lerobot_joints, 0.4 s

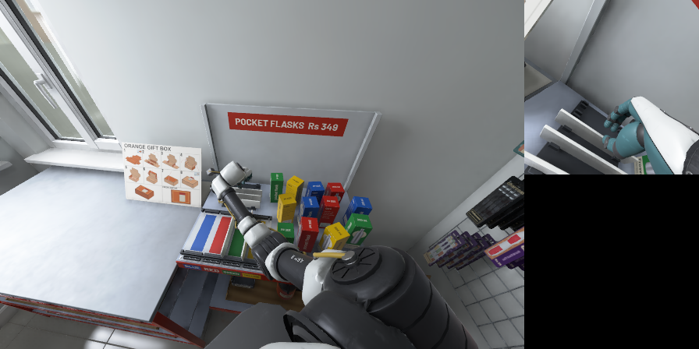R joints 32 7 71 -25 -72 47, 601 -379 80, 8 -9 -99, 67 -73 12, 12, tips 15 34 124, 24 60 126, 6 61 126, -10 40 66, -21 39 59. Torso joints 422. Base. Head -40 40. Camera 60 -58 674, 58 -49 -65, -64 -77 0
{"j1.pos": 32.1, "j2.pos": 7.3, "j3.pos": 71.1, "j4.pos": -25.1, "j5.pos": -71.5, "j6.pos": 46.6, "grip.pos": 13, "thumb_x.pos": 15.0, "thumb_y.pos": 33.6, "thumb_z.pos": 123.9, "index_x.pos": 23.6, "index_y.pos": 60.4, "index_z.pos": 125.6, "middle_x.pos": 6.3, "middle_y.pos": 60.9, "middle_z.pos": 125.6, "ring_x.pos": -9.7, "ring_y.pos": 40.1, "ring_z.pos": 66.2, "little_x.pos": -21.4, "little_y.pos": 38.9, "little_z.pos": 59.5, "t1.pos": 422.3, "forward.pos": 0.0, "left.pos": 0.0, "turn_left.pos": 0.0, "pan.pos": -40.0, "tilt.pos": 40.2}

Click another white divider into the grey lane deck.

{"j1.pos": 32.1, "j2.pos": 7.3, "j3.pos": 70.6, "j4.pos": -25.3, "j5.pos": -71.2, "j6.pos": 47.0, "grip.pos": 13, "thumb_x.pos": 14.2, "thumb_y.pos": 34.0, "thumb_z.pos": 124.0, "index_x.pos": 23.6, "index_y.pos": 60.3, "index_z.pos": 125.6, "middle_x.pos": 6.3, "middle_y.pos": 60.8, "middle_z.pos": 125.6, "ring_x.pos": -9.8, "ring_y.pos": 40.2, "ring_z.pos": 66.2, "little_x.pos": -21.2, "little_y.pos": 38.9, "little_z.pos": 59.5, "t1.pos": 422.3, "forward.pos": 0.0, "left.pos": -0.1, "turn_left.pos": 0.0, "pan.pos": -39.8, "tilt.pos": 40.1}
